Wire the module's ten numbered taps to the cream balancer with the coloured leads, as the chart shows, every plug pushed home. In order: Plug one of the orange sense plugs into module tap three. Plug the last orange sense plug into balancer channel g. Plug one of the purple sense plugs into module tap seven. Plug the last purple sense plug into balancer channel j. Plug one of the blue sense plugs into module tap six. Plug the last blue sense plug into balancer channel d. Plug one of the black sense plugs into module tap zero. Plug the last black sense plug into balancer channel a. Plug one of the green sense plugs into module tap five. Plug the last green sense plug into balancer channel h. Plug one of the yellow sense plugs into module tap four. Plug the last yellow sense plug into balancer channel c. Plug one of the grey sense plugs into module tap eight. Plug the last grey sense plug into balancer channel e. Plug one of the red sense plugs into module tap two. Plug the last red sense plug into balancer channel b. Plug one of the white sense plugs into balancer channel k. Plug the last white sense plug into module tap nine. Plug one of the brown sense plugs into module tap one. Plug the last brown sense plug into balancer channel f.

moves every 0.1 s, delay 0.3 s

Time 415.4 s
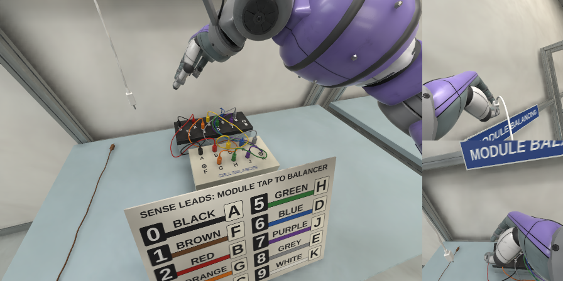C546 R480536336436577494491500600016t515525624i515568626m506544574r490540566e581527297 L452427343565559549500564423001t516464624i516442625m507455562r490457556e410484273 E500546

hold
hold
hold
hold
hold
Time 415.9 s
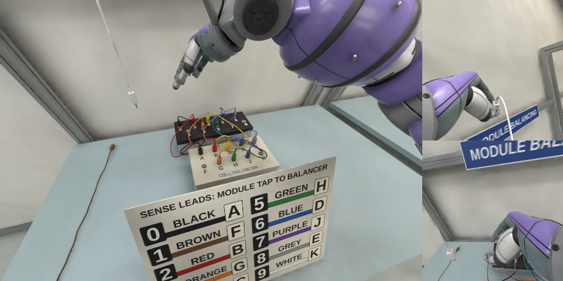C546 R480536336436577494491500600016t515525624i515568626m506544574r490540566e581527297 L452427343565559549500564423001t516464624i516442625m507455562r490457556e410484273 E500546

hold
hold
hold
hold
hold
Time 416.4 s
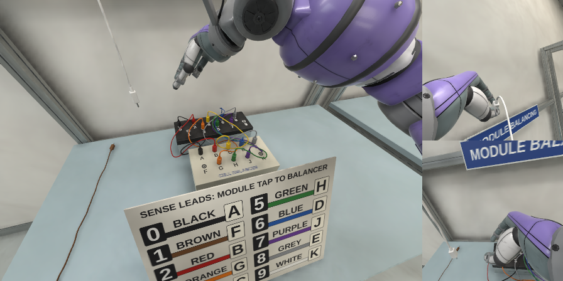C546 R480536336436577494491500600016t515525624i515568626m506544574r490540566e581527297 L452427343565559549500564423001t516464624i516442625m507455562r490457556e410484273 E500546

hold
hold
Lt501486496
hold
hold
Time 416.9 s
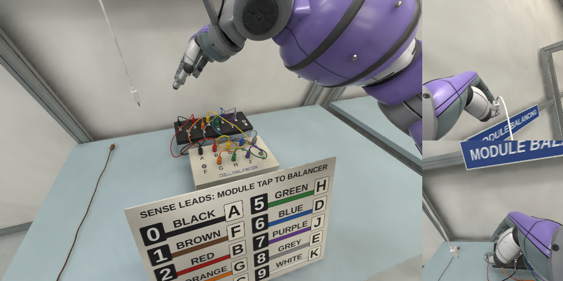C546 R480536336436577494491500600016t515525624i515568626m506544574r490540566e581527297 L452427343565559549500564423001t516464624i516442625m507455562r490457556e410484273 E500546

hold
hold
hold
hold
hold
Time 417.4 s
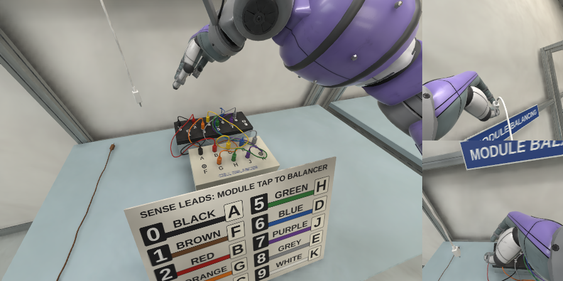C546 R480536336436577494491500600016t515525624i515568626m506544574r490540566e581527297 L452427343565559549500564423002t515465625i516442625m507455562r490457556e410484273 E500546

hold
hold
hold
hold
hold
hold
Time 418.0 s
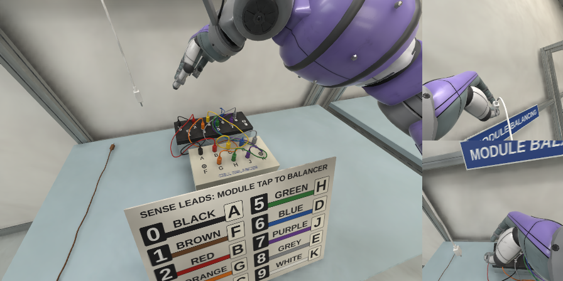C546 R480536336436577494491500600016t515525624i515568626m506544574r490540566e581527297 L452427343565559549500564423002t515465625i516442625m507455562r490457556e410484273 E500546

hold
hold
hold
hold
Lt503485495
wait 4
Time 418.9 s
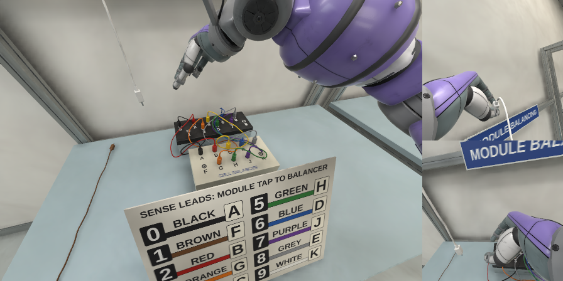C546 R480536336436577494491500600016t515525624i515568626m506544574r490540566e581527297 L452427343565559549500564423002t515465625i516442625m507455562r490457556e410484273 E500546

hold
R495501500501497500500
R490503500501493500500
R483506500500487500500
R478508501500483500500
R474509501501481501500
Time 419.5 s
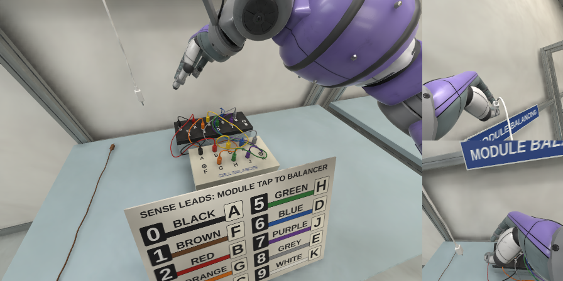C546 R479536336436577494490500599016t515525624i515568626m506544574r490540566e581528297 L452427343565559549500564423002t515465625i516442625m507455562r490457556e410484273 E500546

R474509501501481501500 L500500500
R480507500501485500500
R487504500501490500500
R493502500
hold
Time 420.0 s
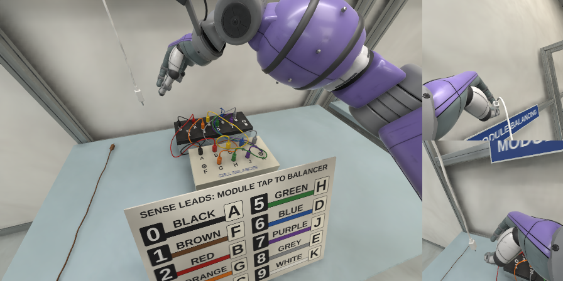C546 R468540335440577476461499592016t515525624i515568626m506544574r490540566e573532300 L452427343565559549500564423002t515465625i516442625m507455562r490457556e410484273 E500546

hold
hold
hold
hold
R496501498t501501500i500499500
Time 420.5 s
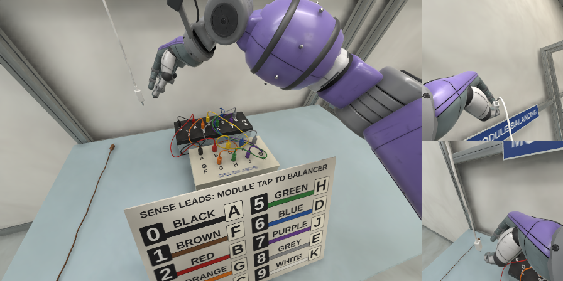C546 R464541335443577471453498588016t515525624i515568626m506544574r490540566e569533302 L452427343565559549500564423002t515465625i516442625m507455562r490457556e410484273 E500546

R492502495499500500500i500498499
R486502493t500501500i500499500
R484502492499500500500t500501500
R487502493
R492501495
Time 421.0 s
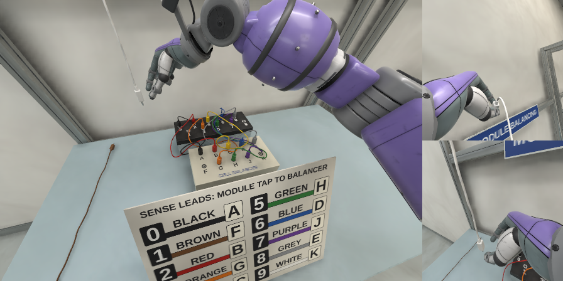C546 R461542334443577471453499589014t515526624i515567625m506544574r490540566e567533302 L452427343565559549500564423002t515465625i516442625m507455562r490457556e410484273 E500546

hold
hold
R500500500
Rt500504500i500494500
hold
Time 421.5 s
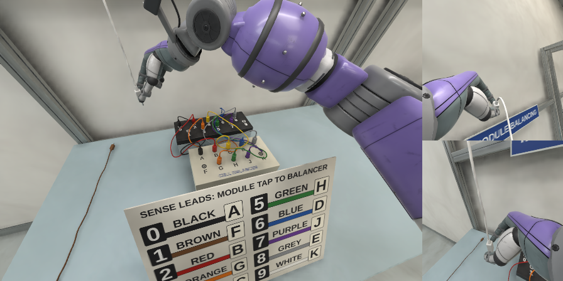C546 R457542331443576470453500589014t515527624i515567626m506544574r490540566e564532303 L452427343565559549500564423002t515465625i516442625m507455562r490457556e410484273 E500546

Rt500504500i500493499
Rt500504500i501493500
Rt500504500i501494500
Rt500504500i501495500
Rt500502499
Rt500508498i501491497m500500498r500500498
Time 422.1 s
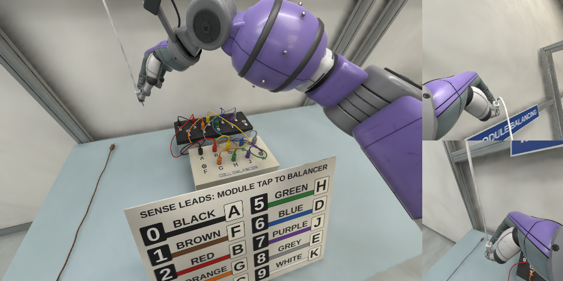C546 R457542331443576470453500589004t515532624i516559626m506544574r490540566e564532303 L452427343565559549500564423002t515465625i516442625m507455562r490457556e410484273 E500546

Rt501513496i502486495m500500497r500500497
Rt501514495i502486494m500500497r500500497
Rt502516495i503485494m500500497r500500497
Rm500500497r500500497
Rm500500497r500500497
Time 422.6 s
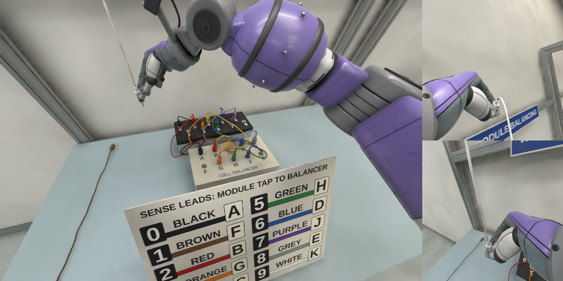C546 R457542331443576470453500589002t515533624i516556626m506544572r490540564e564532303 L452427343565559549500564423002t515465625i516442625m507455562r490457556e410484273 E500546

Rm500500497r500500497 Lt503484495i502512496
hold
Rm500500497r500501497
hold
Rm500500497
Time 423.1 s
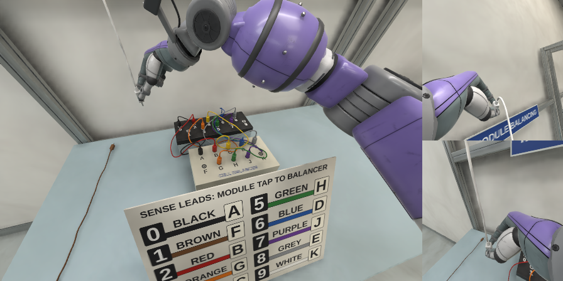C546 R457542331443576470453500589001t515534624i518556626m506544567r490540559e564532303 L452427343565559549500564423001t515464624i516442625m507455562r490457556e410484273 E500546

Rm500501498r500501499
hold
hold
Rr500501499
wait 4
Rt503515495m500500499
R503500501500501500500 L499502500
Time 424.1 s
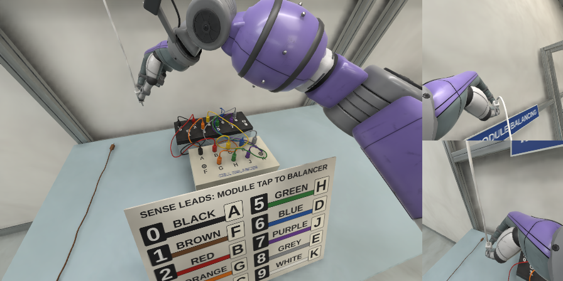C546 R457542331443576470453500589002t515534624i518556626m506545563r490543555e564532303 L452427343565559549500564423001t516464624i516441626m507455562r490457556e410484273 E500546

R510500503500504500500 L495506500498499500500t502486495i502514495
R521500505500508500500 L489513499495498499500
R535500507500513500500 L482520499493498499500
R544501509500517500500 L477526499491497499500
R548501511499519500500 L475528499490497499500
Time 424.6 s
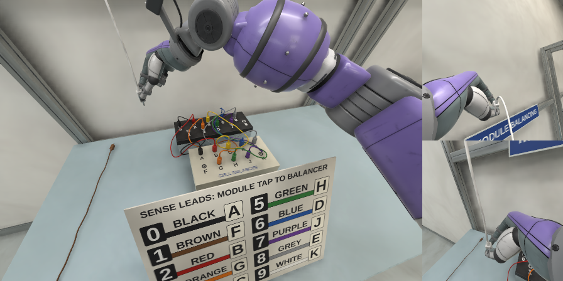C546 R459542332442576472456499590002t516534624i518556626m506545562r490543555e566532302 L451428343564559549500564423001t516464624i516441625m507455562r490457556e409484273 E500546

R548500511499519500500 L475530499489496499500
R547500510500519499500 L475529499489497499500
R547499510500519499500 L476532499489497499500
R542495509500516500500 L482535501489497499500t502483494i503517494e484516493
R539490509500513500500 L487542504489496499500t502486495i502514495e482519492
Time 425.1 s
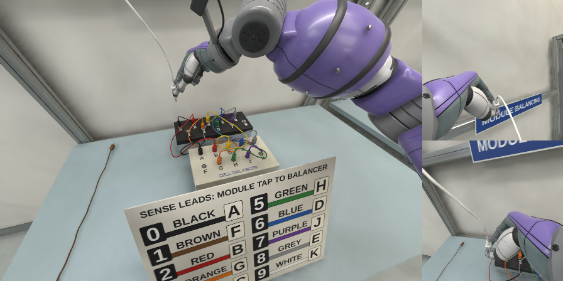C546 R480542337436576489483500599002t516534624i518556626m506545562r490543555e583532296 L440441342563564543506551414001t516464624i516441625m507455562r490457556e401491271 E500546

R534486507500511499500 L492548506488496499500
R530484506499509499500 L496552507488496499500t502483494i503517494
R530482506499509500500 L497553508487495499500t503480492i504520492
R531482506500509500500t504515495 L497555508487495499500t502483494i503517494
R531483505500509500500 L498554507487496499500
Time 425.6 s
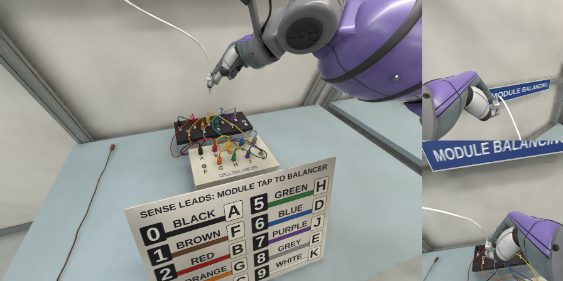C546 R503538343436577508512500599002t516534624i518556626m506545562r490543555e597530287 L431464343562571533514531406001t516464624i516442626m507455562r490457556e391503267 E500546

R530483506500509500500 L499553507488496498500e490518493
R530483506500508499500 L499553507488496498500i502517493e491517493
R526488506500506499500 L505549505490498499500t503486495i502514494e493514495
R522497508500504500500 L519542501492502500500
R517506509 L532533496496505500500i502514495
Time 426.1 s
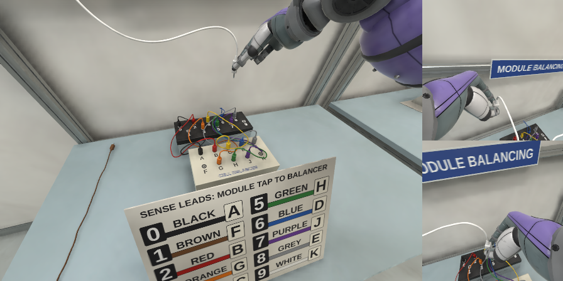C546 R519529347438576518528500596002t518533624i518556626m506545562r490543555e603526282 L430492347562575522523509403001t515464624i516441626m507455562r490457556e385514264 E500546

R515514510500500500500 L542529493498507500500
R513516510500498500500t501515495i501486495 L546525491500508500500t502485495i503515495
R513517510500498500500 L547523491500508500500t501487495
R513517510500498500500 L548524491500509500500i502515495e504504508
R512517510500498500500 L549525491500509500500
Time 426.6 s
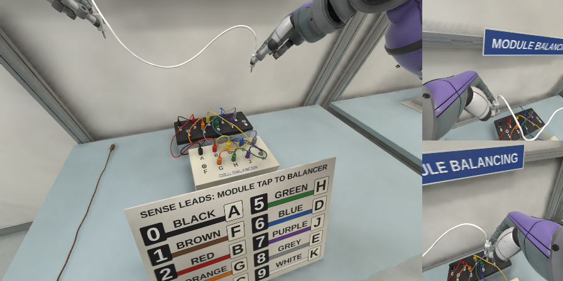C546 R528530350439576521532500595002t518533624i518556626m506545562r490543555e606527278 L442511346563577512518500402001t516464624i516441625m507455562r490457556e384519264 E500546

R512517509500498500500 L547524491500508500500t502485495
R512517509500498500500 L547525491499508499500t502486495i502514495
R512518510500498500500t500515495 L548525490499509499500
R512518510501497500500 L548525491500509500500
R511516509 L543522492500508500500e514505518
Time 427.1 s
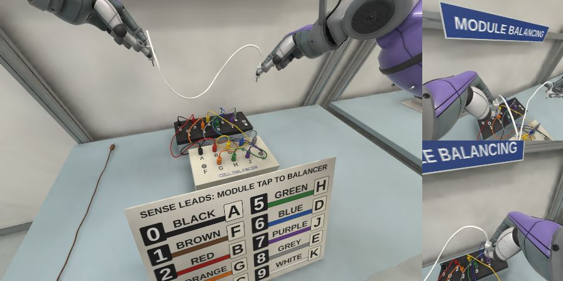C546 R535539356438577518528500596002t518534624i516556626m506545562r490543555e609532275 L469524340564577501502500400001t516464624i516442626m507455562r490457556e388523271 E500546

R508511507500499500500e503501497 L533517494500505500500e512502514
R505507504500499500500 L521510495500503500500
R502502501 L509504498
R501501500 L502501499500501499500
hold
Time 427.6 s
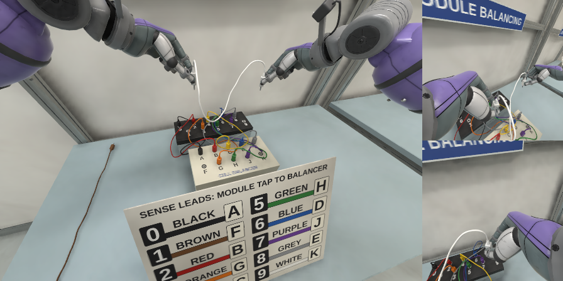C546 R540547360438577516525500597002t517534624i516556626m506545562r490543555e610534273 L489534336564577493490499401001t516464624i516442626m507455562r490457556e394524279 E500546

hold
hold
hold
Rt499515495i502485494 B500499503
B502496516
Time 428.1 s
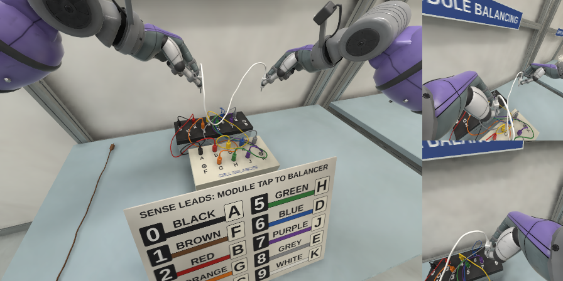C546 R541547360438577516524500597002t517534624i516556626m506545562r490543555e611534272 L491535336564576492488500401001t516464624i516442626m507455562r490457556e395525280 E500546

B504491533
R500500501 B506488546
B506487547
B505490536
B502495518
hold
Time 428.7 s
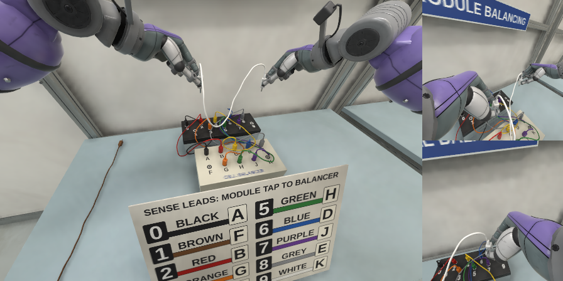C546 R541547360438577516524500597002t516534624i516556626m506545562r490543555e610534275 L491535336564576492488500401001t516464624i516442626m507455562r490457556e394525278 E500546

hold
hold
hold
hold
hold
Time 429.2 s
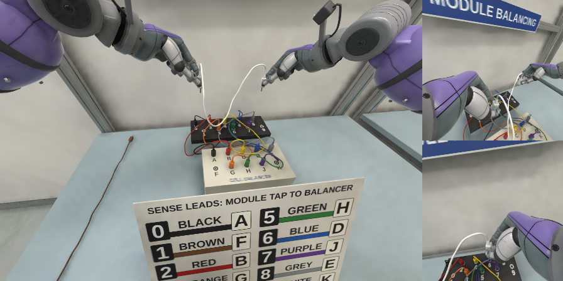C546 R541547360438577516524500597002t516534624i516556626m506545562r490543555e611534273 L491535336564576492488500401001t516464624i516442626m507455562r490457556e395525280 E500546

hold
Lt501486496
hold
hold
hold
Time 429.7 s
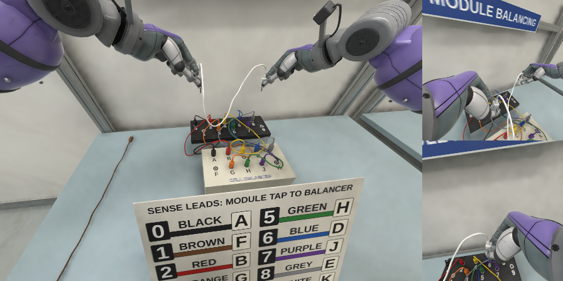C546 R541547360438577516524500597002t516534624i516556626m506545562r490543555e611534273 L491535336564576492488500401001t516464624i516442626m507455562r490457556e395525280 E500546

hold
hold
R502503502 L508504499500501500500
R504506503500499500500 L517509497500503500500
R508511506 L530516494500505500500
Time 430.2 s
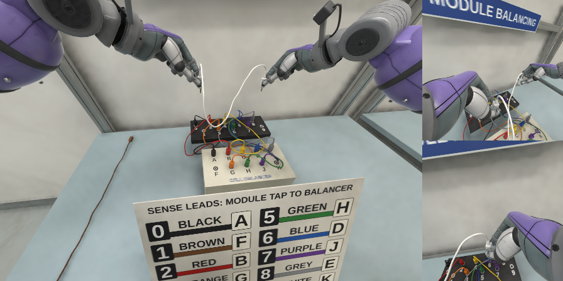C546 R541547360438577516524500597002t516534624i516556626m506545562r490543555e611534273 L491535336564576492488500401001t515464624i516442626m507455562r490457556e395525280 E500546

R511514508500498500500 L539520493500507500500
R511516509500498500500 L545523491500508500500
R512517510500498500500 L546523492500508500500e527507521
R511517510500498500500 L546524491500508500500
R511516509500498500500 L545523492501507500500t501485495i503516494
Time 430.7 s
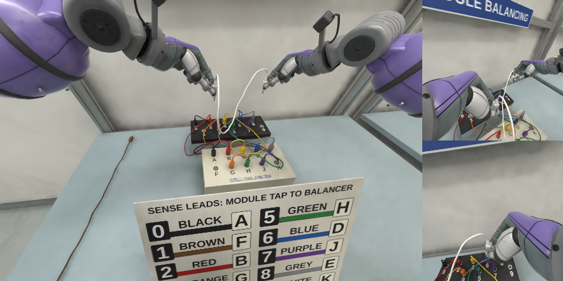C546 R544552363437577514522500598002t516534624i516556626m506545562r490543555e611536272 L504542333563576487480499402001t515464624i516442626m507455562r490457556e403528288 E500546

R511516508500498500500 L545523491501507500500t502482493i504519492
R512515509500498500500 L545523491500508500500t502485495i503516494
R512517509500498500500 L546524491500508500500t501486495i501514494e537512515
R511516509500498500500 L545524492500507499500t503483494i501517493e536511512
R511517509500498500500 L543524492501507499500t504480492i503520491
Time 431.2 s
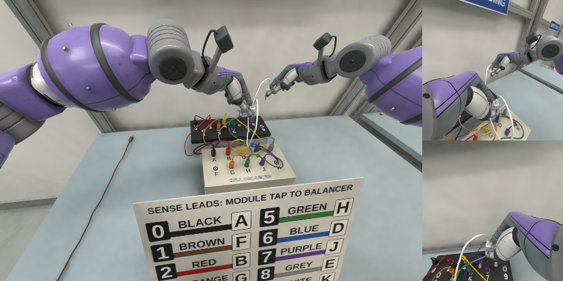C546 R549559367437577512519500598002t516534624i516556626m506545562r490543555e611539272 L526553329561577479468500405001t515464624i517442626m507455562r490457556e417532296 E500546

R510519509 L541525492501507500500t504477491i504523490
R507525506500499500500 L528529495500505500500t504475489i502526488
R504531503 L516534497t505472487i503528486
R502536501 L506537499t506471486i506529485
R500536500 L501536500t505478491i504523490e501519497
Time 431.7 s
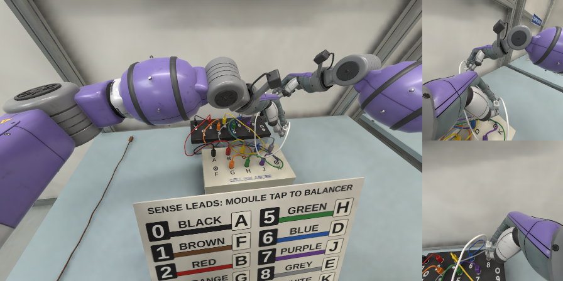C546 R555569372436577510515500599002t516534624i516556626m506545562r490543555e609542273 L549566324557577471455500411000t514464624i519442625m507455562r490457556e436539302 E500546

R500530500 L499530500t504486495i503515494r500500499
R500520500 L500520500t503487496i502514495
R500510500 L500510500
hold
hold
